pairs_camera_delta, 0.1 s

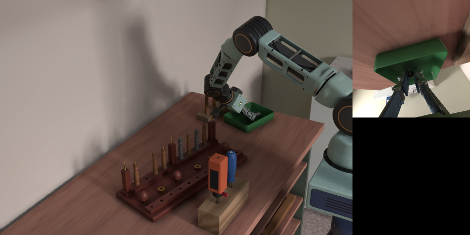R 290 -9 1870, 57 38 73, -65 -34 68, 13. Base. Camera 938, -4 -88 -48

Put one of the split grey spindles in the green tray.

position x=-1 y=+0 z=-1 rotation rx=+0.0 ry=-0.1 rz=+0.1 grip=-7 | base forward=+0 left=+0 turn_left=+0.0
